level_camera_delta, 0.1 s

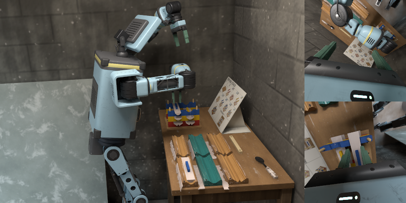R 130 692 2035, 1 99 -15, -100 1 -4, 31. L 162 288 1911, 21 96 -20, -39 27 88, 110. Base. Camera 877, -2 32 95, 100 5 0

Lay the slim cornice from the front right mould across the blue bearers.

R502506445499500501500 L500500500500500500500
